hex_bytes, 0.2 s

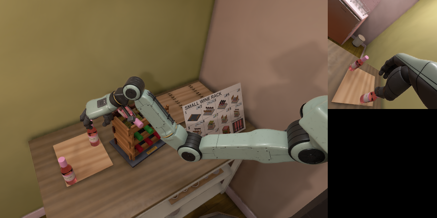R -243 707 618, -21 95 22, -96 -16 -25, 38, tips 20 27 149, 31 85 150, 8 85 150, -14 48 80. Base. Camera 1012, 4 70 72, 100 -6 0

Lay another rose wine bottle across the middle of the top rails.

8BC980886852923942AB7800800800800800800800800800800800800800800800
